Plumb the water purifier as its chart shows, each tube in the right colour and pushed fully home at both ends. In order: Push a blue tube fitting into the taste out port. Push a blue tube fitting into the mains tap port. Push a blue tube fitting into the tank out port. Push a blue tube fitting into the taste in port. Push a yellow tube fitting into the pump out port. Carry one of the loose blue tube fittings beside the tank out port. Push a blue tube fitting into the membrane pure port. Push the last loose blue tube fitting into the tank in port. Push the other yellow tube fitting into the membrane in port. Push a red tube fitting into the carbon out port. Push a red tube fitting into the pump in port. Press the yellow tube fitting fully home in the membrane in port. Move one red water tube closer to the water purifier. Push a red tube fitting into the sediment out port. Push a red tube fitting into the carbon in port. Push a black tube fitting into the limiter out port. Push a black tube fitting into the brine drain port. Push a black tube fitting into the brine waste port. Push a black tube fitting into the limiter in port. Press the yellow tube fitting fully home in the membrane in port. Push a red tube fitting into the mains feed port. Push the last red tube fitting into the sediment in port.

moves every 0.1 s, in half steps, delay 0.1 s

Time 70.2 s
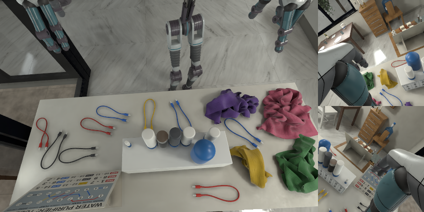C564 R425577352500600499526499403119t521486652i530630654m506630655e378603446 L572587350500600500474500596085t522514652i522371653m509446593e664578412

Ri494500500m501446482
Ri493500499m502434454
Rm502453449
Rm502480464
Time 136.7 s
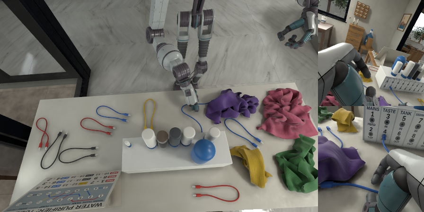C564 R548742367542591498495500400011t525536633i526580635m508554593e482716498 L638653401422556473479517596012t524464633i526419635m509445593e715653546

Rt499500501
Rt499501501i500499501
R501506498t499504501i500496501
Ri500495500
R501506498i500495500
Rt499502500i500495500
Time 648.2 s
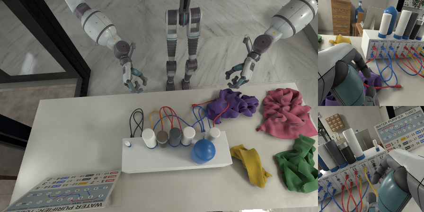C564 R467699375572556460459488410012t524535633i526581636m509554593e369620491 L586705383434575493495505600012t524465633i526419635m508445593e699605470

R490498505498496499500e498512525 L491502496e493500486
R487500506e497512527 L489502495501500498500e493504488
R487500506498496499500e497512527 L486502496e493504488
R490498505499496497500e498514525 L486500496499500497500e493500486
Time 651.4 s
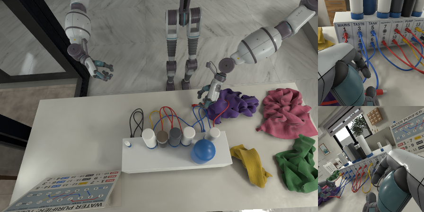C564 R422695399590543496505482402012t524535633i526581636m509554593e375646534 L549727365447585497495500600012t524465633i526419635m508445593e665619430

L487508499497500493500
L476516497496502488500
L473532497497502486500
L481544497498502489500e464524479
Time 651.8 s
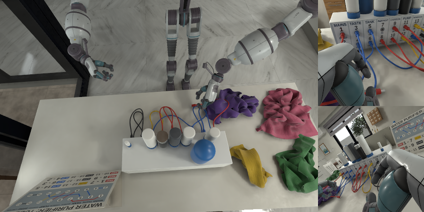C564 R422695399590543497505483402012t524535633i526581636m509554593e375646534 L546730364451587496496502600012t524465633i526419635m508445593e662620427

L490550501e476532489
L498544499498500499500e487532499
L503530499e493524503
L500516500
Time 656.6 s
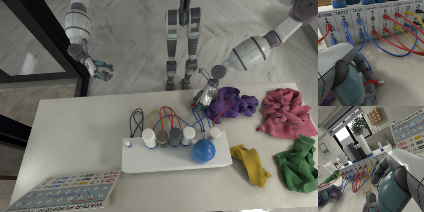C564 R422695399590543497505483402012t524535633i526581636m509554593e375646534 L543741365454589498505505600000t524456633i527428636m508445585e657627425

Lt503477488m501500496
hold
hold
L500492500m500499498
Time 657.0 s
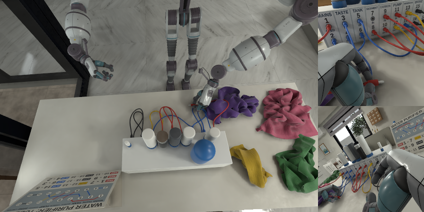C564 R422695399590543497505483402012t524535633i526581636m509554593e375646534 L543741365454589498505505600000t524456633i527428636m509445580e657627425

L500476500501500503500
L498464499502500508500t503479488i504521487e514480504
L499462502503500514500t502483491i503518490m500499498
L498468503505500518500t502487493i503514492m500499497
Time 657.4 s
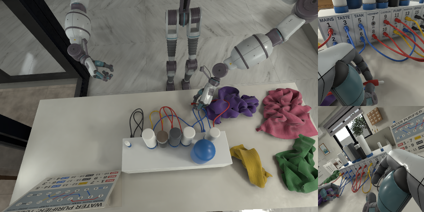C564 R422695399590543497505483402012t524535633i526581636m509554593e375646534 L543736365451587499505505600000t524456634i527428636m509444579e658625426

L499472502508500522500t501488494i501513493m500500499
L499474502505502522500t501489494i499512493
L499480502504502519500t501488494i500513493m500501501
L500486500503500514500t502486493i502515492m500500501
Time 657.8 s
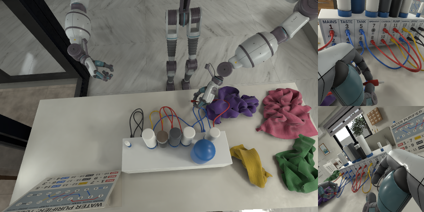C564 R422695399590543497505483402012t524535633i526581636m509554593e375646534 L542729366438578503505501600000t524456633i527429636m509444577e666627432

Li503514492
Lt502489495i502512494
L500500500
hold
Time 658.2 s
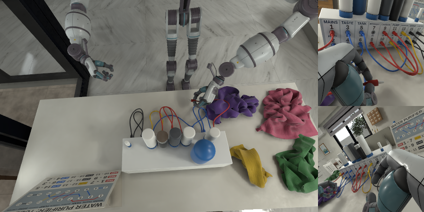C564 R422695399590543497505483402012t524535633i526581636m509554593e375646534 L541728366436577503505500600000t523456634i527428637m509444578e666628433

hold
L496494500502494501500
L489484498501486503500e497500498
L482474498501478503500e494506498
L479468499501472503500e494512498
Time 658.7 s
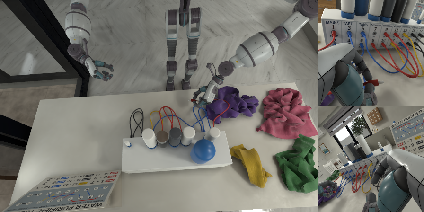C564 R422695399590543497505483402012t524535633i526581636m509554593e375646534 L540726365434576499498500600000t523456634i527429637m509444578e666629433

L477464499500468504500t502488494i503513492e488518497
L473458497500464504500t502485493i503515491
L471458493500462504500t502483491i503517489
L471466493501462503500t503481490i504519488
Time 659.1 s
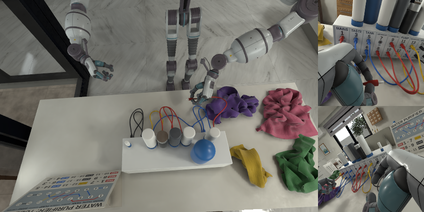C564 R422695399590543496505482402012t524535633i526581636m509554593e375646534 L536718364434574485477500597000t523456634i527429637m509444578e664631432

L472474489502460501500t503479488i503521486e453524472
L471478486503460502500t504477487i500522485e444524469
L473486483504462500500e444550480
L476494482507462500500i505523484e443564489
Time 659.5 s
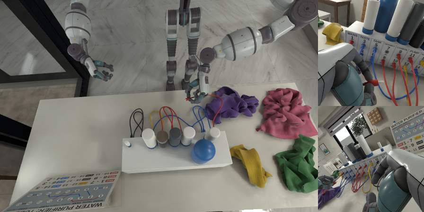C564 R422695399590543497505483402012t524535633i526581636m509554593e375646534 L530711360440572466448497585000t522456633i527428637m509444578e653640427

L477498480507462500500e438574496
L476496478507462500500e431568496
L477502480509462501500e427574503
L476500478508462503500e423566501
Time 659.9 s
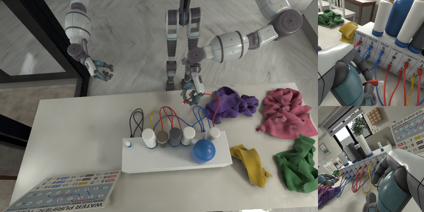C564 R422695399590543497505483402012t524535633i526581636m509554593e375646534 L525710356450574455427492568000t522456633i527428637m509444578e640654427

L477504476508462503500e420546491
L480502473506462502500e421528482
L483502468508462503500e421520482
L487506465508462503500e423516484
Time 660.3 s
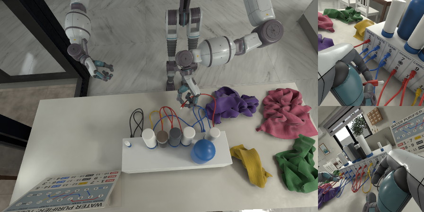C564 R422695399590543497505483402012t524535633i526581636m509554593e375646534 L522710351460576448413487548000t522456633i527428637m509444578e628661425

L490504460508462503500e423510486
L492508457509462504500e425510487
L494510453509464504500e427506488
L496514455509466504500e428504490
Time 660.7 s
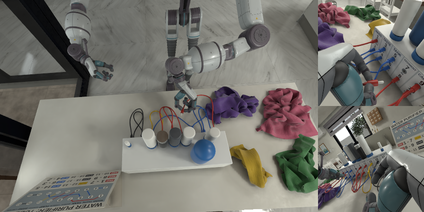C564 R422695399590543497505483402012t524535633i526581636m509554593e375646534 L521712341474578444403481518000t522455633i527428637m509444578e609664422

L497518453507468504500e432502492
L498530456505472503500e437502495
L499538464503482502500e453504499
L500532474e474502500
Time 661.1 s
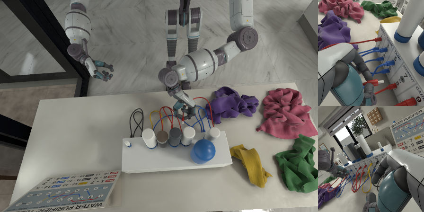C564 R422696399590543497505483402012t524535633i526581636m509554593e375646534 L520717331484581443403478496000t522455633i527428637m509444578e596664420

L501520487
hold
Lt504480489i505522485
Lt503483491i504519488m500500499
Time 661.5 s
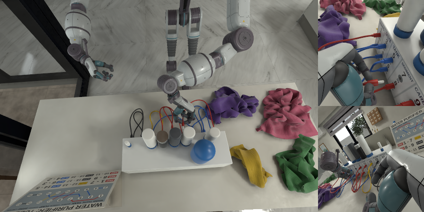C564 R422695399590543497505483402012t524535633i526581636m509554593e375646534 L521721328485581443403478494000t522455633i527428637m509444578e595665420

Lt503487494i503515491m500500498
Lt502490495i502513492m500500499
L498500499m500500501
Li503513492
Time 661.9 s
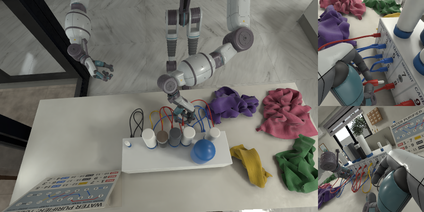C564 R422695399590543497505483402012t524535633i526581636m509554593e375646534 L521721329485581443403478495000t522456633i527428637m509444576e595665421

hold
hold
L498498492502496501500
L495496482504490500500
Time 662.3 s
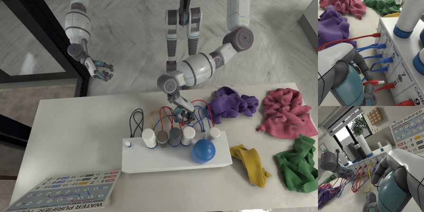C564 R422695399590543497505483402012t524535633i526581636m509554593e375646534 L520721328485581443403478494000t522456633i528429637m509444578e594664420

L495492475504488500500
L495494471504488500500t503488494i502513492
L498496470503490499500t502489495i501512493
L500496471503494499500i501513492
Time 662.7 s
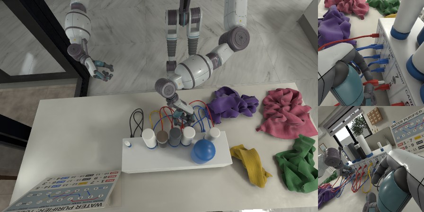C564 R422695399590543497505483402012t524535633i526581636m509554593e375646534 L520719323489583445404477485000t523456633i528429636m509444578e585661418

L501498477i502513493e486480489
L501498484i502512493e496478488
L500500488e498480489
L500498488e497482491
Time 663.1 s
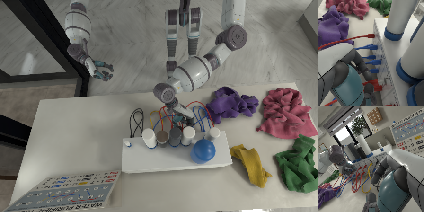C564 R422695399590543497505483402012t524535633i526581636m509554593e375646534 L520719319490583445404478483000t522456633i527429636m509444578e583658417

L500500493e499490494
Le501496498
hold
hold
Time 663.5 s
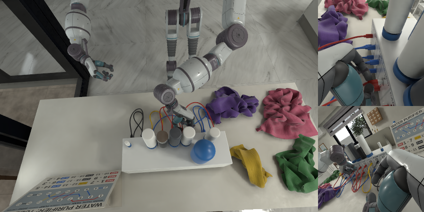C564 R422696399590543497505483402012t524535633i526581636m509554593e375646534 L520719317490583445404478484000t522456633i527429636m509444578e582656415

Lt503488494i503513492
Lt502489495i502512493
L500500496498500499500
L500500488496498500500e493490496
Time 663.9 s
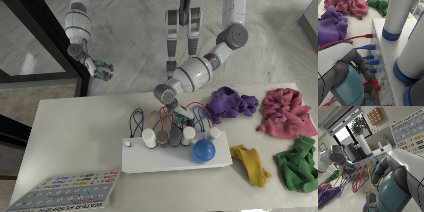C564 R422695399590543497505483402012t524535633i526581636m509554593e375646534 L520719317490583445404478484000t522456633i527429636m509444578e583656415

L502500482496494500500i503513492e484482492
L501498479498490499500t503486493i503516491e475476491
L502500482500488500500t504484492i504518489e469480492
L504498479500488500500t504482491i504520488
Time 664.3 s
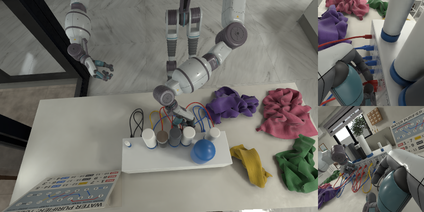C564 R422695400590543496505482402012t524535633i526581636m509554593e375646534 L520719315493582443405478479000t521456633i527428636m509444578e579652414

L505498477500490500500t506480490i505522486
L507502478500492500500t507478488i505523485
L507506481
hold
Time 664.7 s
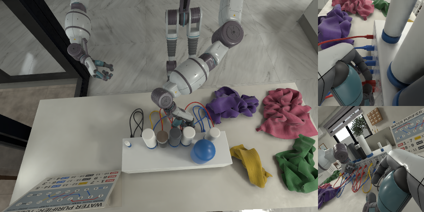C564 R422695400590543496505482402012t524535633i526581636m509554593e375646534 L520719313496582442406477474000t518455632i527428637m509444578e575651414

L508506488
L506504490
hold
L506502490
hold
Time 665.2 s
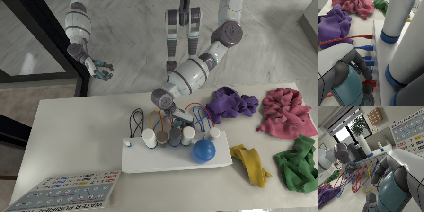C564 R422695400590543496505482402012t524535633i526581636m509554593e375646534 L520719312497581442406477474000t519455632i527428637m509444578e574651414

hold
L503502495t507483492i504518489
L500500500500500500500t502494498i501507497
Lt500501500i501500500
L502498501i500499500
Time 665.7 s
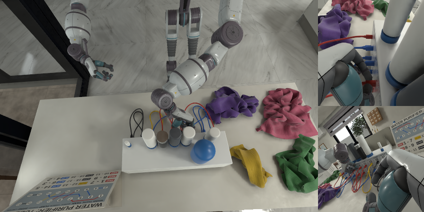C564 R422695399590543497505483402012t524535633i526581636m509554593e375646534 L520719312496581442406477474000t519455633i527428637m509444578e575651414

L502492504499504497500t500501500i500499500
L503482509499512494500t500501500i500499500
L503470525497520491500t500503500i500497500
L500460540495524490500t502507500i499493499m500501504
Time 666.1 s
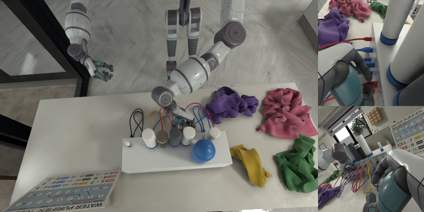C564 R422696399590543497505483402012t524535633i526581636m509554593e375646534 L521715315495581441403481482002t518457633i527426637m509444578e582651413

L498450558493528488500t504508500i499492498m500501507
L496442569493528488500t504505500i499495498m500500508
L497440579495522492500t503502500i500499499m499500507e570490498
L496446583496518495500m499500507e562490500
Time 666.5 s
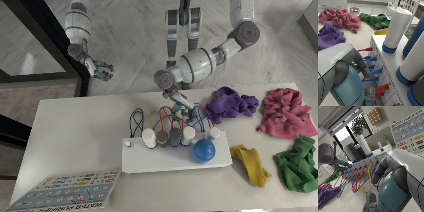C564 R422695399590543496505483402012t524535633i526581636m509554593e375646534 L520705327490578439401487500012t522464633i526418635m509444586e594652413

L502456582495522497500t501500501m500501506e567492503
L506472580495530497500e574494507
L510482570495534497500e579492510
L510488561494536498500t501500500e576488511
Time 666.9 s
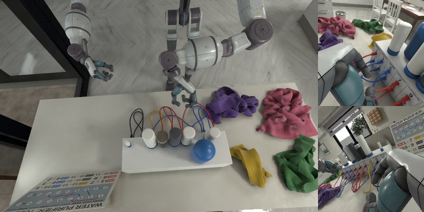C564 R422695399590543496505483402012t524535633i526581636m509554593e375646534 L520696346479576439403491523012t523464634i526419635m509446592e613649414

L511492557493538500500e576498518
L509494556494538498500e577522533
L509494556493538500500e574544548
L510492554492536502500e575532546
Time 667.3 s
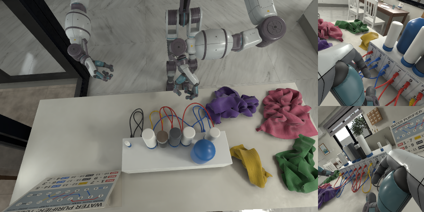C564 R422696399590543497505483402012t524535633i526581636m509554593e375646534 L521695357465574442411493546012t524464633i526419635m509445593e625650418

L512492555492536502500e577506535
L509492556492538502500e576486530
L509492556493538503500e578480531
L509492556493538503500e577478533
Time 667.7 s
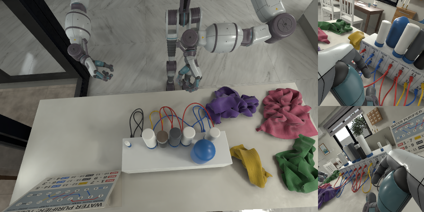C564 R422695399590543496505483402012t524535633i526581636m509554593e375646534 L522693369449570450427496568012t524464633i526419635m509445593e640653426

L509492556492538505500e575478534
L509492553494538506500e573476538
L509492549494536506500e569476537
L507494545495532504500e560476536
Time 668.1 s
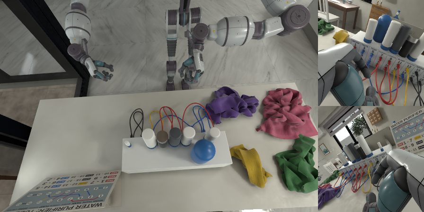C564 R422695399590543496505482402012t524535633i526581636m509554593e375646534 L523690383435566464451499587012t524464633i526419635m509445593e659647435

L505498537497526505500e547482530
L504494524498520503500
L504500512499510502500
hold
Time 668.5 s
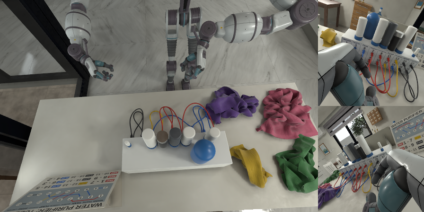C564 R422695399590543496505483402012t524535633i526581636m509554593e375646534 L524690389429565472463500593012t524464633i526419635m509445593e666644439

L500502500
hold
hold
hold
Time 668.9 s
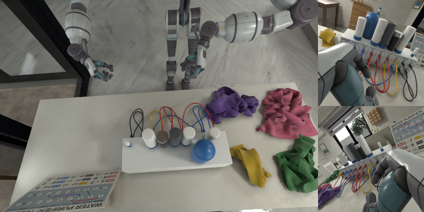C564 R422695399590543497505483402012t524535633i526581636m509554593e375646534 L524690389429564472463500593012t524464633i526419635m509445593e666644440

hold
hold
hold
hold
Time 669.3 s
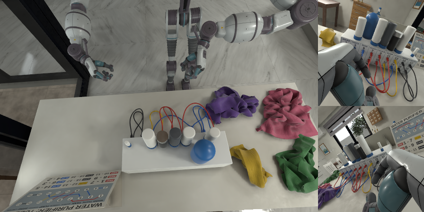C564 R422695399590543497505483402012t524535633i526581636m509554593e375646534 L524690389429564472463500593012t524464633i526419635m509445593e666644440

done
